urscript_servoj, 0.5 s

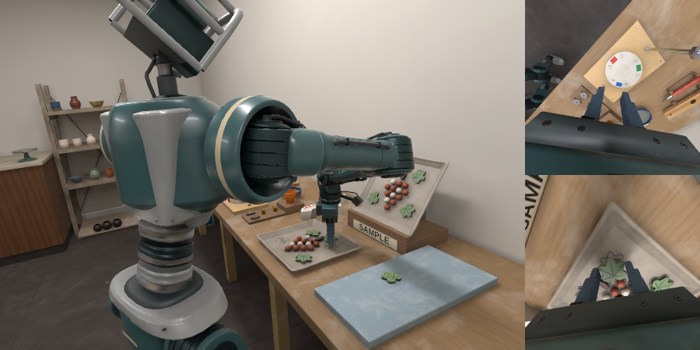R joints 79 23 -106 82 -98 68 -55, 486 -95 43, 0 1 -100, -90 -44 -1, 45. L joints 88 43 -83 40 85 -92 97, 591 460 222, 1 -1 -100, 99 17 1, 30. Torso joints 430. Base. Camera -326 -569 528, 70 66 -27, 66 -75 -8
servoj([1.3746, 0.4036, -1.8476, 1.4271, -1.7044, 1.1890, -0.9584]) # right
rq_move(151) # right
servoj([1.5373, 0.7470, -1.4535, 0.6962, 1.4890, -1.6060, 1.6889]) # left
rq_move(186) # left
set_torso([0.430])
set_base([0.000, 0.000, 0.0000])

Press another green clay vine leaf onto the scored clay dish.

servoj([1.3252, 0.3834, -1.8624, 1.3726, -1.7293, 1.1465, -0.9762]) # right
rq_move(158) # right
servoj([1.5373, 0.7460, -1.4536, 0.6944, 1.4889, -1.6059, 1.6882]) # left
